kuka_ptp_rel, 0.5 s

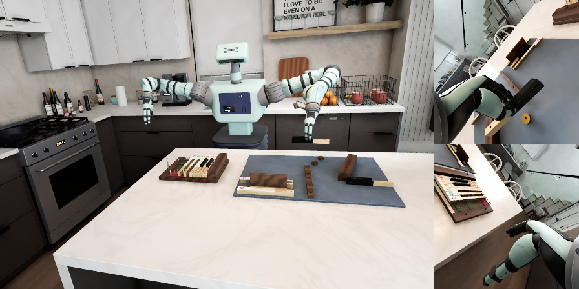R joints 134 119 -118 122 116 -69 32, 408 -390 1122, 0 0 -100, 97 25 0, 81, tips 13 -10 103, 20 89 104, 5 90 105. L joints 90 113 -91 123 95 -51 48, 431 411 1047, 0 0 -100, -100 4 0, 6, tips 12 -30 104, 20 -48 105, 5 -48 105. Torso joints 263. Base. Camera 1669 388 1450, -90 -30 -33, -29 95 -8

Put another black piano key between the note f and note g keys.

R: PTP_REL {A1 0.01, A2 0.06, A3 0.02, A4 0.03, A5 0.01, A6 -0.03, A7 -0.01}
L: PTP_REL {A1 0.47, A2 -13.50, A3 4.23, A4 -0.26, A5 2.10, A6 0.42, A7 -4.90}
L: GRIP(0.0)
